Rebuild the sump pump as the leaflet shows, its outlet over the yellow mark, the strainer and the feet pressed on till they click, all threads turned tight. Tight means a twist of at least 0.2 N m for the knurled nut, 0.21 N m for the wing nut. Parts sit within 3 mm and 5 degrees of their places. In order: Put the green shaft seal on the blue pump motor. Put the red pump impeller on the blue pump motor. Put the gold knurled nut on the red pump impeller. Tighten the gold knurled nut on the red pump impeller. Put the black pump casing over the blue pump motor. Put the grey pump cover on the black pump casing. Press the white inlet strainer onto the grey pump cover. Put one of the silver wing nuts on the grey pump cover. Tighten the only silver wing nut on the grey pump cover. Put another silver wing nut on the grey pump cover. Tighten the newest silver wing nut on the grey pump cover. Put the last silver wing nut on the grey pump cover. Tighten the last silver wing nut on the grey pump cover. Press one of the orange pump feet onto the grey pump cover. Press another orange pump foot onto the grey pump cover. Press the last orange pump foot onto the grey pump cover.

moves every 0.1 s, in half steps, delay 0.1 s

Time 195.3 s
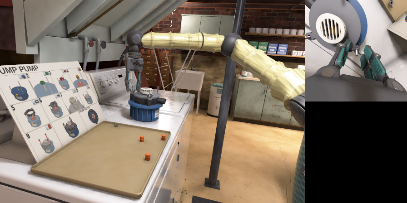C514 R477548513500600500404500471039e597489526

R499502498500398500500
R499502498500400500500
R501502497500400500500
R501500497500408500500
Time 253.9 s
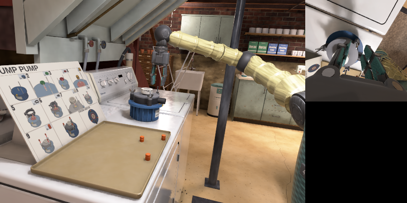C514 R508537517497600501598504480040e626508537

R479496391512446517500
R477500387515446518500
R477506385515444518500
R478516389516444516500
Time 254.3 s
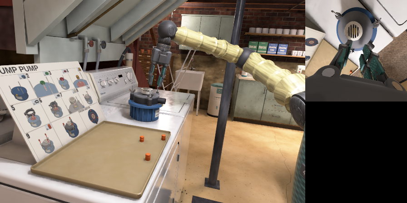C514 R503536493483598507597516520033e623504536

R480528395518448515500
R478538395518450515500
R480548395519450512500
R481554397521452512500e452470483
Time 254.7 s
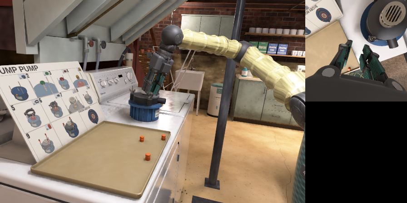C514 R499542470469594512579519558032e616496533

R482558400524454513500
R481560403523454511500
R482560405525456510500
R482560405525458510500
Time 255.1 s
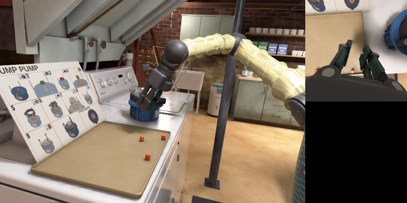C514 R494556446455588517549509587033e598485525

R486562422522466507500
R492562452512480504500
R497552480505490502500
R501536496
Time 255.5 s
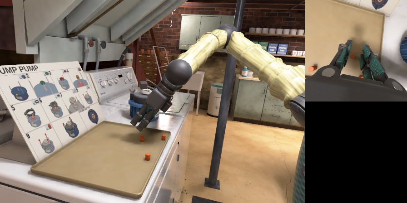C514 R492567434449584518534500594033e586480518

R501522497
R501514497
R500508500
R500506500
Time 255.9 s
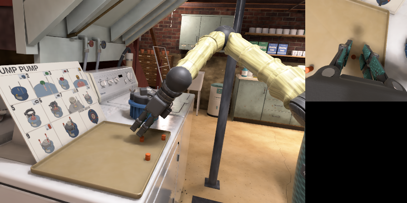C514 R492571434449584518533500594033e584481518

hold
hold
hold
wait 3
R500502500
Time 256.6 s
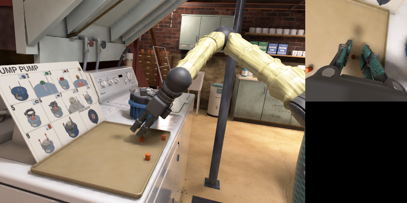C514 R492571434449584518533500594033e584482518

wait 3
R500510500
R502520499
R502524499500498500500
R501522497
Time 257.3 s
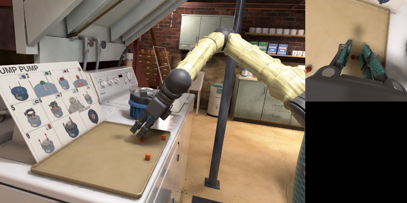C514 R492573434449584518533500594033e583482518

R499516498
hold
R500504500
R502502499500500500474
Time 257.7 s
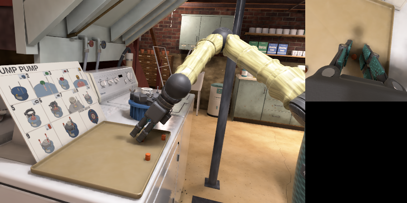C514 R492577434449584518532500595033e582484518

hold
R499502498
hold
R499500498
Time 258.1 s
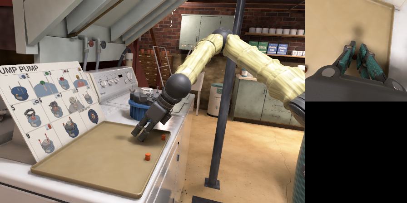C514 R492577434449584518532500595015e582484518

R500484500
R500468500e518494504
R501462497
R502466499
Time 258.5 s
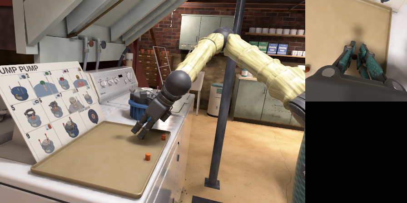C514 R492572434448584517532500595015e584482518

R500480500
hold
hold
R499502498
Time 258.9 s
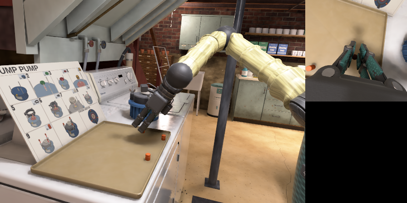C514 R492568434449584518532500595015e586481519

R500498500
R501484510
R503466527
R505450549500504500500
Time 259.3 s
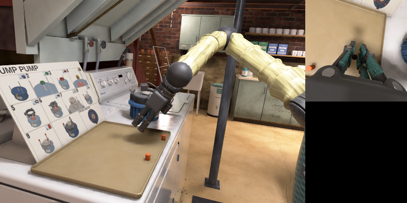C514 R492566435449584518532500595015e587481519

R507438569
R508434578500504500500
R508434578500504500500
R506434576502504499500
